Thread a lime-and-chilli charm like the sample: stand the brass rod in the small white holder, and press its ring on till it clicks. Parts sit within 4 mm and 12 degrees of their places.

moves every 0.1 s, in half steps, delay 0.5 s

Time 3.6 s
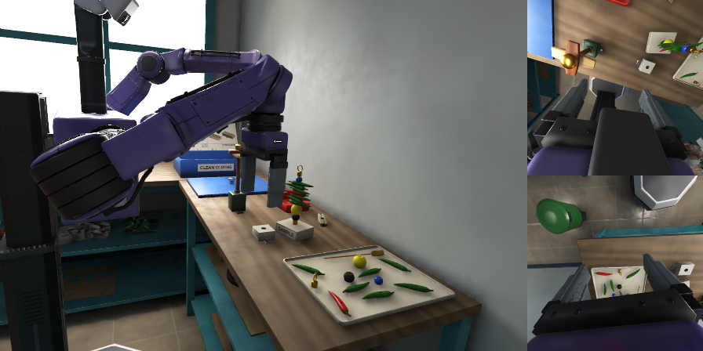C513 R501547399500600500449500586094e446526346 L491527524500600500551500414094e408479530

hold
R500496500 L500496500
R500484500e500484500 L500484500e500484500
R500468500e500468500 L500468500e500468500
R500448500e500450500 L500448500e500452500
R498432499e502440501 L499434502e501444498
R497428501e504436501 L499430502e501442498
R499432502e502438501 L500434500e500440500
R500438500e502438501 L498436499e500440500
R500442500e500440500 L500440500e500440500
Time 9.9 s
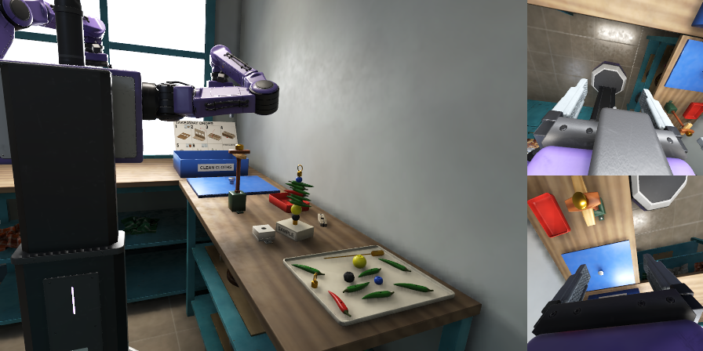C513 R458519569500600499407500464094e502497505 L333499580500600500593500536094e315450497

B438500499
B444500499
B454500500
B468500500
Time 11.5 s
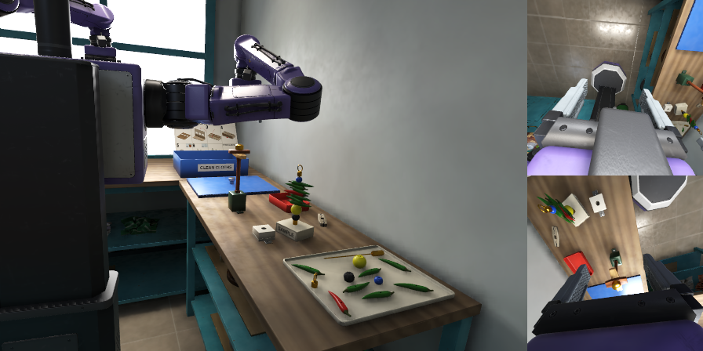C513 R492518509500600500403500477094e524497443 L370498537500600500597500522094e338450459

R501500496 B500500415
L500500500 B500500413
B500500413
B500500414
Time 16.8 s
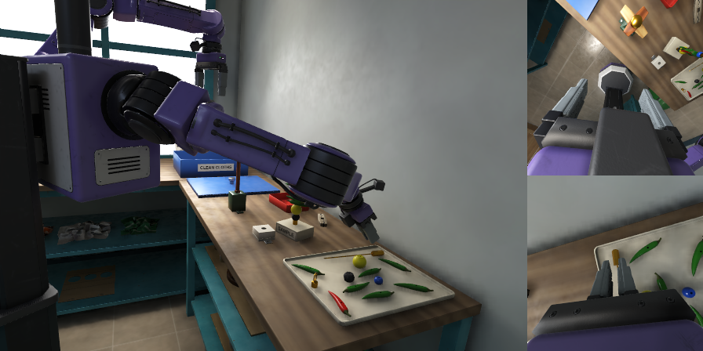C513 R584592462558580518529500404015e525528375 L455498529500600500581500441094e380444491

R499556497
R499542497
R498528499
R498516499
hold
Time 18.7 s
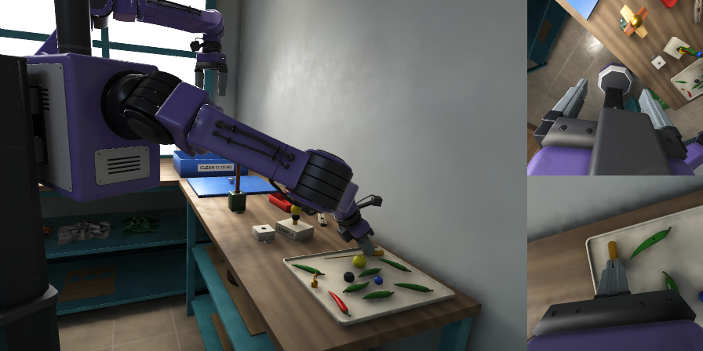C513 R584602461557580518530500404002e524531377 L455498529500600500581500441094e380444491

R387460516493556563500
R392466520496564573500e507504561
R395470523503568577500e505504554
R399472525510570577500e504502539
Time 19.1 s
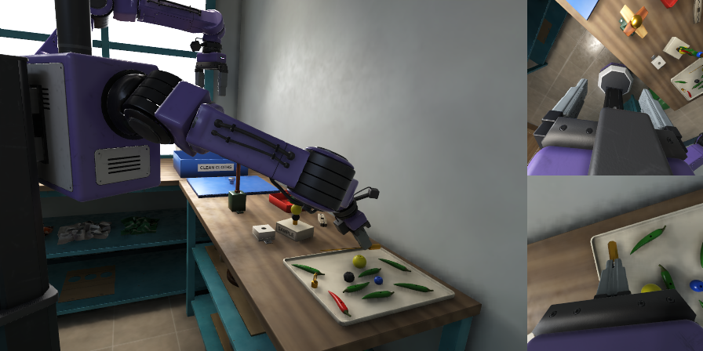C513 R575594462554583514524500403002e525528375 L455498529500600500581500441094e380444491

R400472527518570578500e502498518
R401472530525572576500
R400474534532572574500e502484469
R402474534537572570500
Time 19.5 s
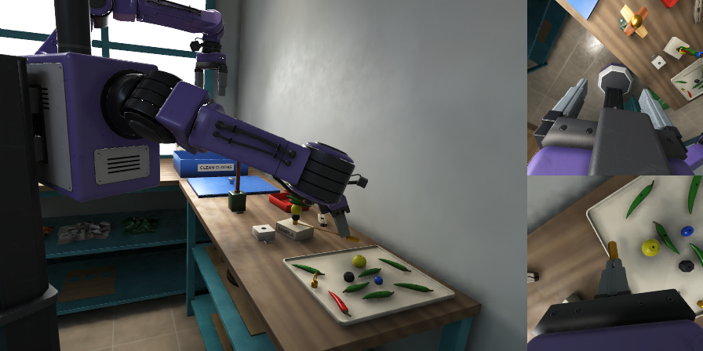C513 R559589464525597499492501400002e526528383 L455498529500600500581500441094e380444491

R403476537545572566500
R404476539551572562500
R405478544557572555500
R402480547559570550500
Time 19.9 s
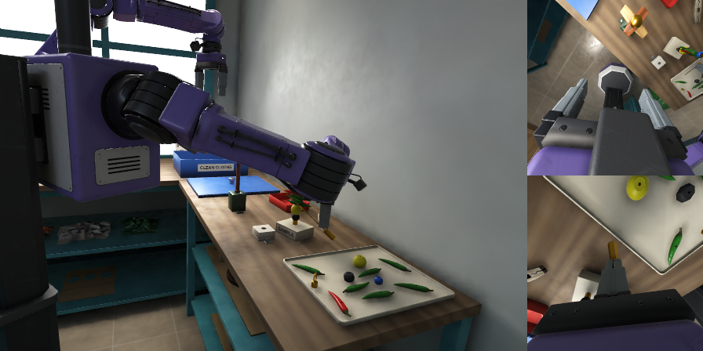C513 R544585468487599508456501410002e526528384 L455498529500600500581500441094e380444491

R395482555556562540500
R391488560547552529500
R402498558533534520500
R420510549520520511500
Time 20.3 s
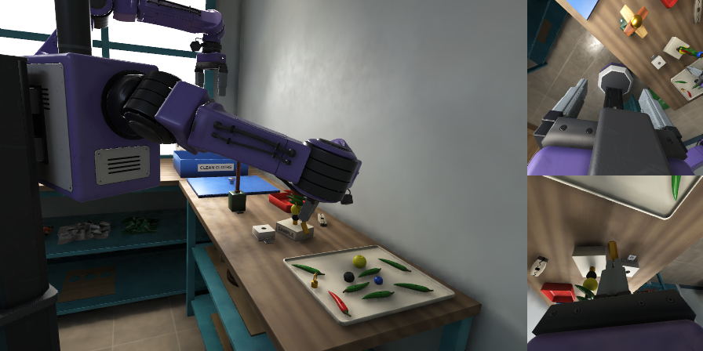C513 R531582473466587535429501429002e525525372 L455498529500600500581500441094e380444491

R449512531511508506500
hold
hold
hold
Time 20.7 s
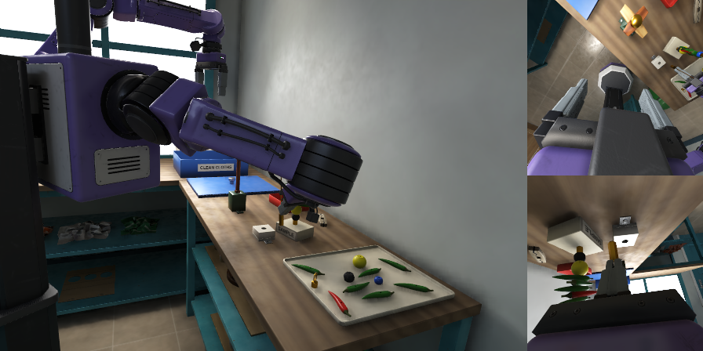C513 R513580482467564569410500457002e523524363 L455498529500600500581500441094e380444491

hold
hold
R499512502
R502522501
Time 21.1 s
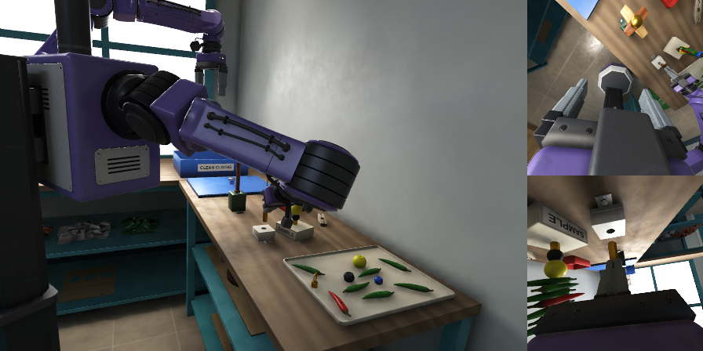C513 R507582486468560573408500460002e523526365 L455498529500600500581500441094e380444491

R502528501
R502528501
R500522500
R498520499
R498516499
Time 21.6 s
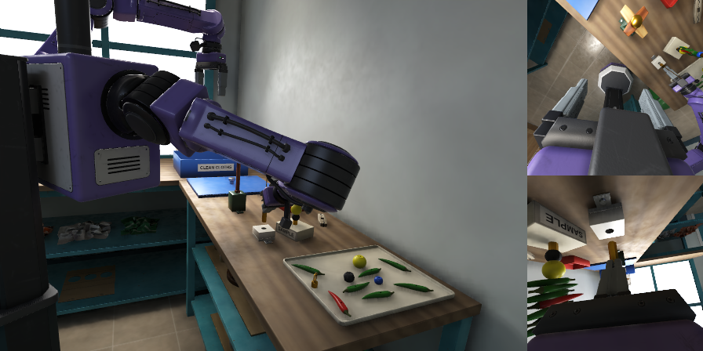C513 R507583486468560573408500460002e523526365 L455498529500600500581500441094e380444491

R500516500
R500512500
hold
hold
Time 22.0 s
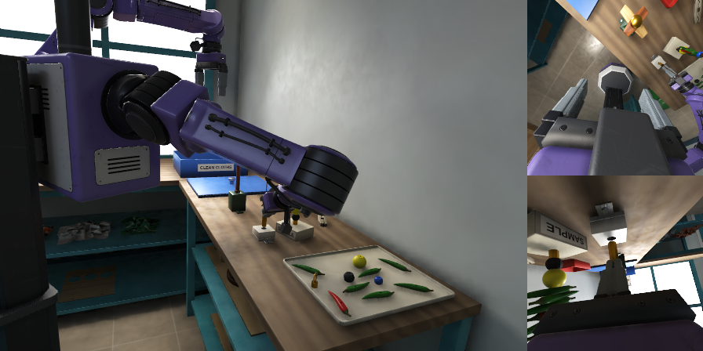C513 R507587486468560573408500460002e522528366 L455498529500600500581500441094e380444491

hold
hold
hold
hold
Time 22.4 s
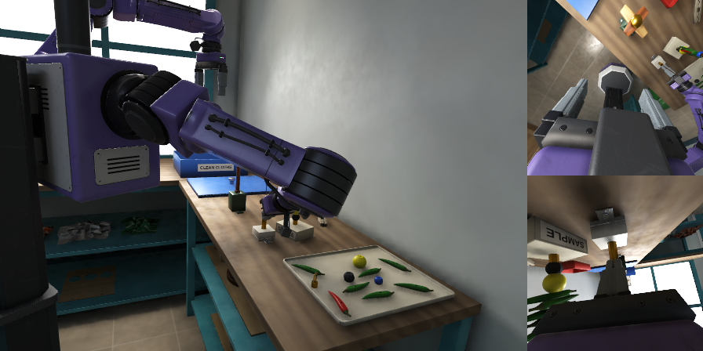C513 R507589486468560573408500460002e522529366 L455498529500600500581500441094e380444491

R500508500
R500516500
R500520500
R500520500
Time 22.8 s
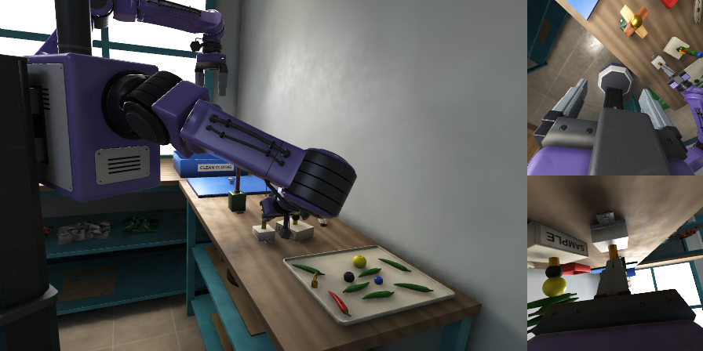C513 R507589486468560573408500460002e522529366 L455498529500600500581500441094e380444491

R500514500
R500510500500500500518
hold
hold
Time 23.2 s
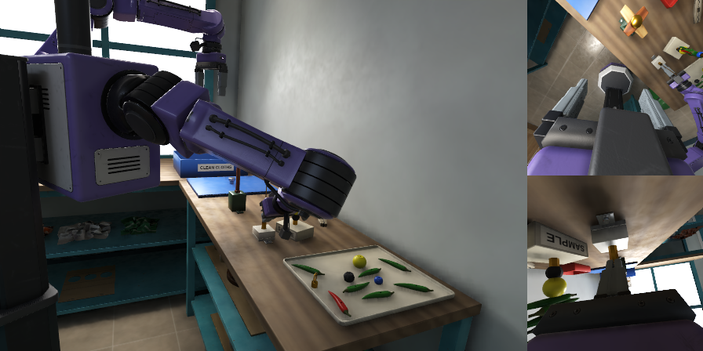C513 R507591486468560573408500460002e522530367 L455498529500600500581500441094e380444491

hold
hold
hold
hold
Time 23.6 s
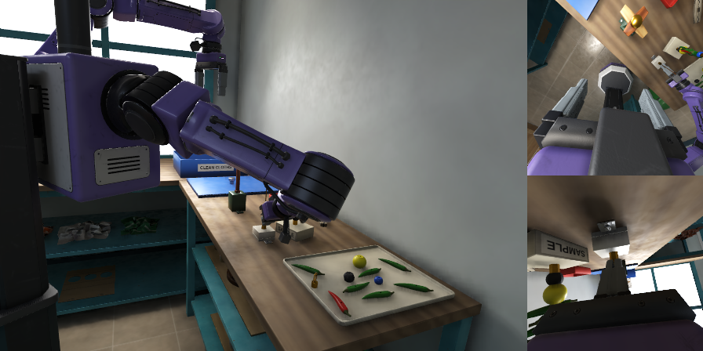C513 R507593486468560573408500460016e522531367 L455498529500600500581500441094e380444491

hold
hold
hold
R505488487
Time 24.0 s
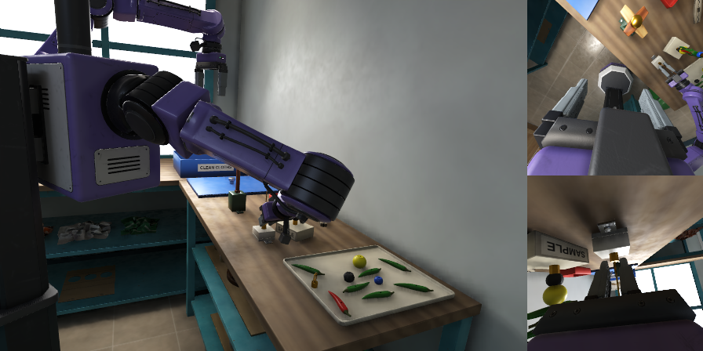C513 R507593486468560573408500460020e522531367 L455498529500600500581500441094e380444491

R514478471498500499500
R534470438491492495500
R554470411480482491500
R568472394465466480500
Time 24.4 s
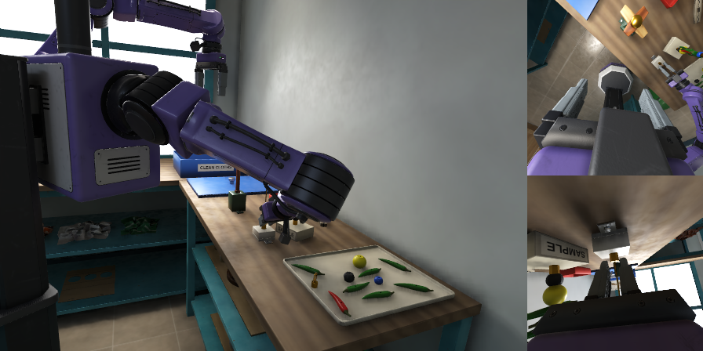C513 R507593486468560573408500460020e522531367 L455498529500600500581500441094e380444491

R573478390451452471500
R578484396441442461500e508478507
R581488399436436453519e511496525
R586492403439434443500
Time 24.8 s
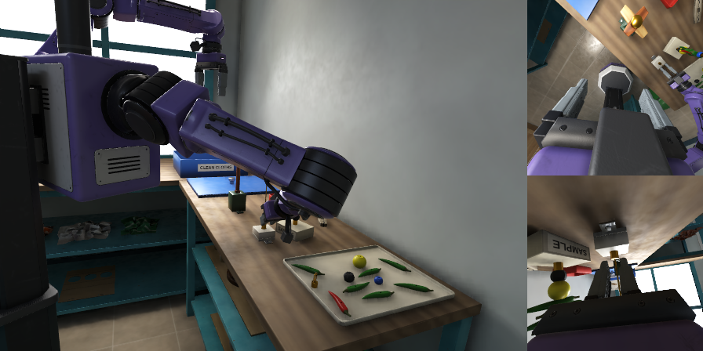C513 R510590481468562571409500459020e522525362 L455498529500600500581500441094e380444491

R587494405441434438500
R589496406447434431500
R590498408453434427500
R592500411461434423500
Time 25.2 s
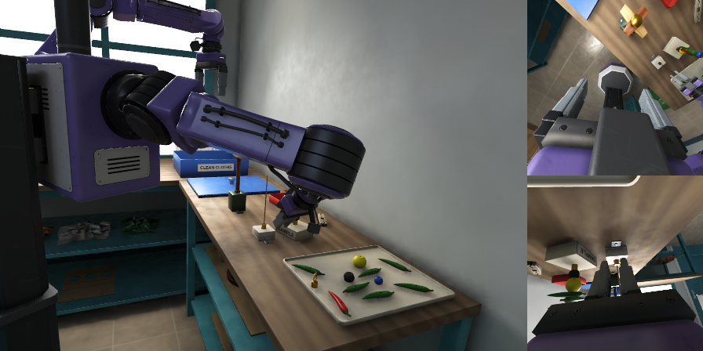C513 R522587463465584542424501435039e523519361 L455498529500600500581500441094e380444491

R592504409467434423500
R599510407476440428500
R601518403483448439500
R588528414490464456500
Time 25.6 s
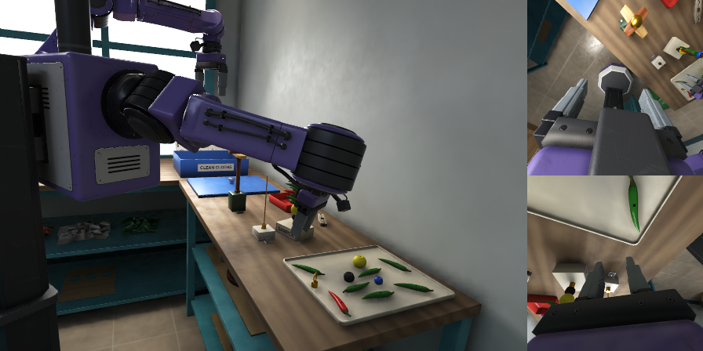C513 R533586451484598511447501415039e524518364 L455498529500600500581500441094e380444491

R569536433
R541530459
R522520480
hold
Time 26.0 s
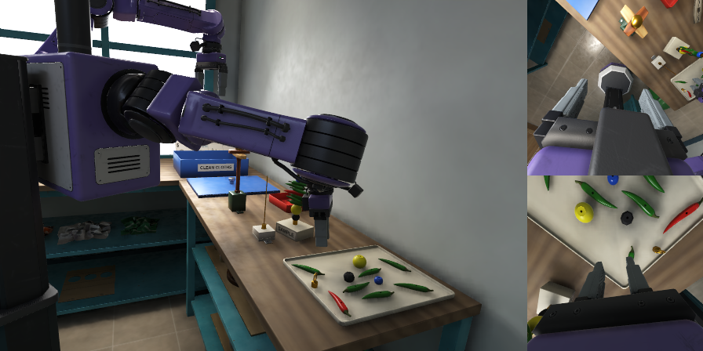C513 R550588435526596496482501402039e522513357 L455498529500600500581500441094e380444491

hold
hold
hold
R500520500
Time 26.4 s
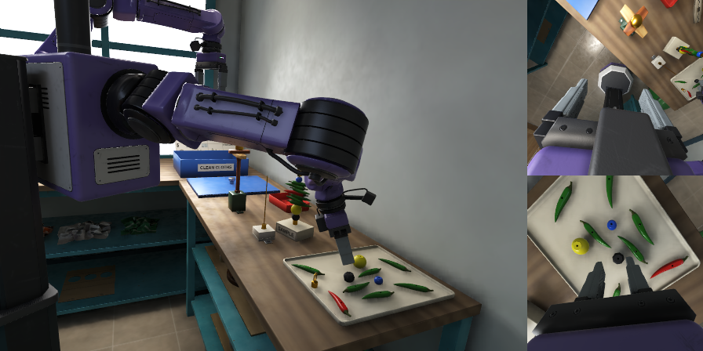C513 R559592427537593497491500400039e520510353 L455498529500600500581500441094e380444491

R499540502
R499554502
R500554500
R500544500
R500530500
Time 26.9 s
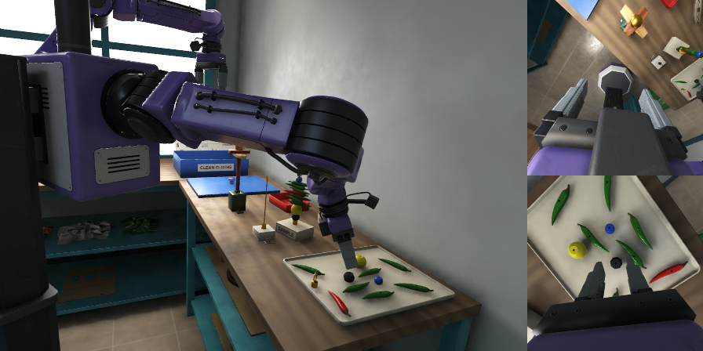C513 R559593426537593497491500400039e520510353 L455498529500600500581500441094e380444491

hold
hold
R498502499
hold
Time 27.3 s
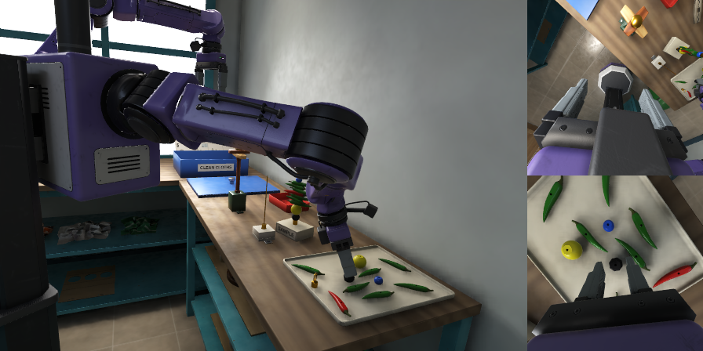C513 R559601427537593496491500400039e521513355 L455498529500600500581500441094e380444491

R500500500500500500482
R500500500
hold
hold
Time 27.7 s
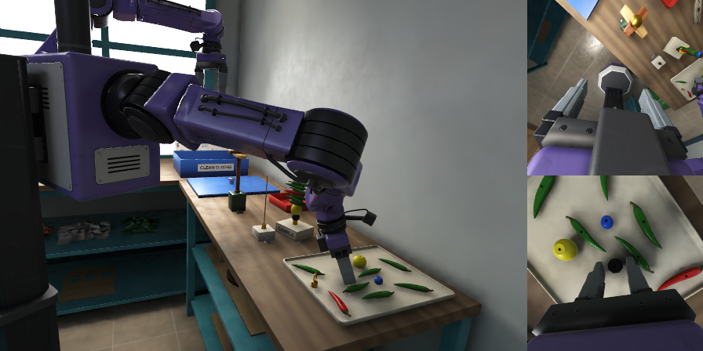C513 R559603427537593497491500400039e521514356 L455498529500600500581500441094e380444491

hold
R500500500500498500494
hold
hold
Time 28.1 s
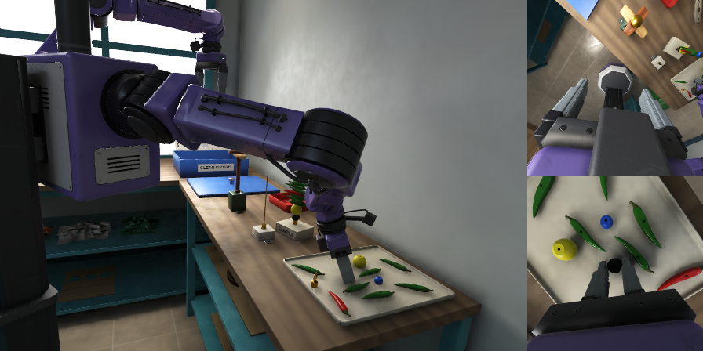C513 R559603427537593497491500400026e521514356 L455498529500600500581500441094e380444491

hold
R497474501
R494444506
R480408527
R461386552
R439380579500498500500e509510522
R427382598498494499500e519530544
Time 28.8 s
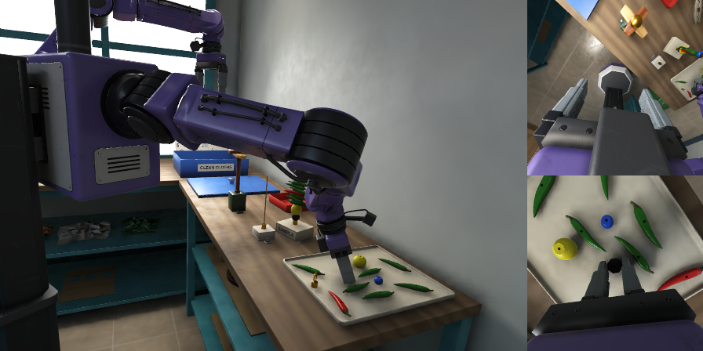C513 R559603427537593497492500400026e521514355 L455498529500600500581500441094e380444491

R416394609
R411400618500492500500
R407408623500492500500
R404412626500492500500e527540625
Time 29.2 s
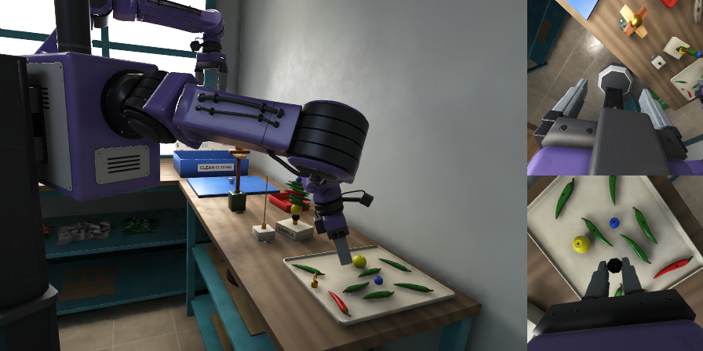C513 R555588432537593497492500400026e521512355 L455498529500600500581500441094e380444491

R402416627500492500500e521530642
R401420629500492500500
R404422628500492500500
R407428623
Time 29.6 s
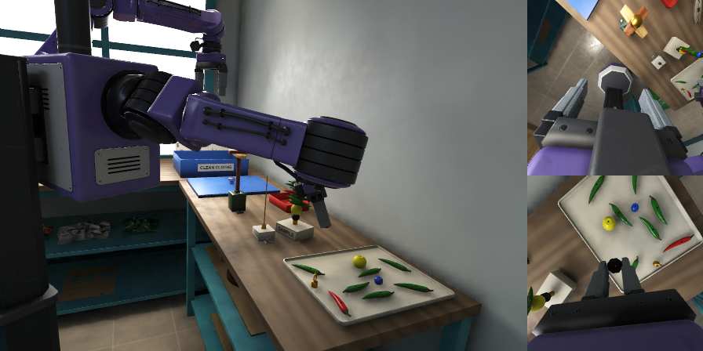C513 R542572449537593498495500400026e525518366 L455498529500600500581500441094e380444491

R420438604501496498500
R437452580
R460470550
hold
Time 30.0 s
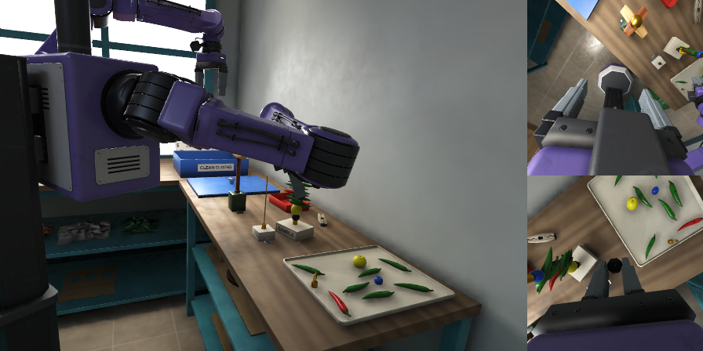C513 R525559471537593500500500400026e528521389 L455498529500600500581500441094e380444491

hold
hold
hold
hold
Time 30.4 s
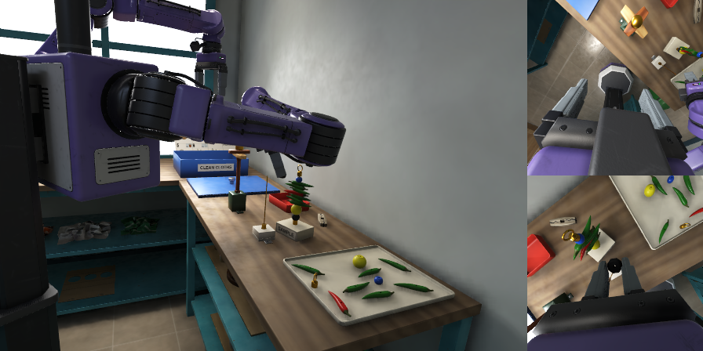C513 R515551483538593500501500400026e527515406 L455498529500600500581500441094e380444491

R483502507
R468502512
R456504517
R454504518
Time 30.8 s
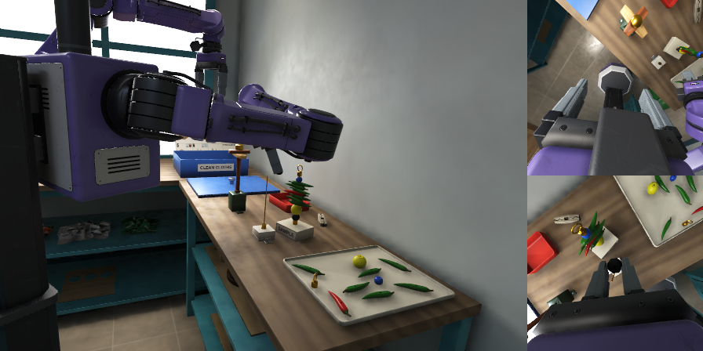C513 R515551483538593500501500400026e526515407 L455498529500600500581500441094e380444491

R463506515
R476506509
R490508505
R496508501
R500510500
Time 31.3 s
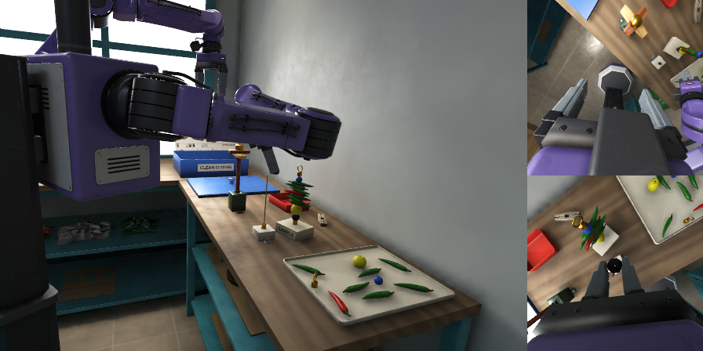C513 R510551485538593500501500400026e525513411 L455498529500600500581500441094e380444491

R500510500
R500512500
R500512500
R500510500
